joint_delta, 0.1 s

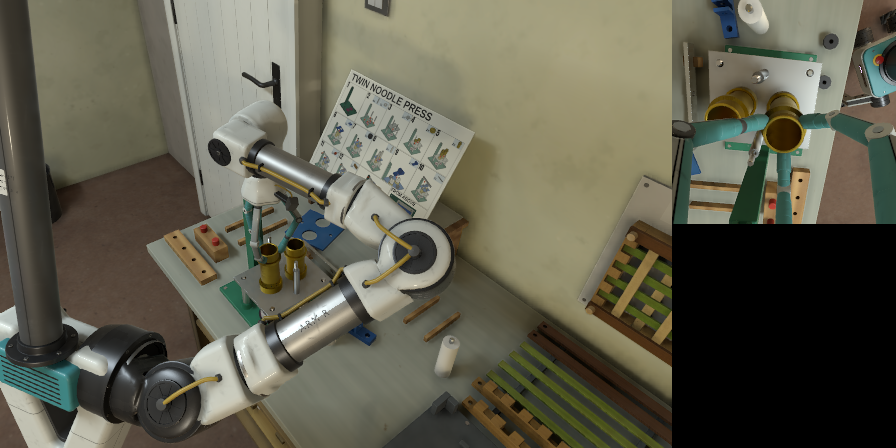R joints 148 48 -96 126 127 -95 -48, 485 -144 216, 0 0 -100, -59 81 0, 35, tips 0 -24 199, 20 12 199, -21 12 199. Torso joints 152. Base. Camera -185 -520 929, 73 25 -64, 35 -93 4

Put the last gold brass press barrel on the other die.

R497501498502496502500485t500523493i470482487m530480486 B500500500
